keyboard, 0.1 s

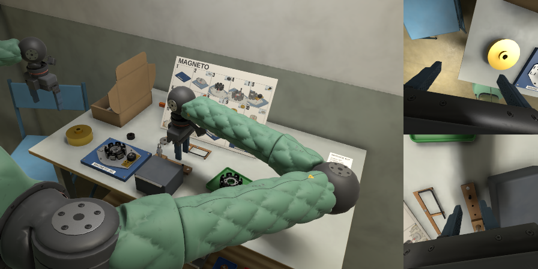R -52 738 894, -1 100 0, -49 -1 -87, 35. L -564 668 1090, 0 100 0, 90 0 -43, 110. Base. Camera 818, 1 59 81, 100 -2 0

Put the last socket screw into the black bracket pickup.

R> f3
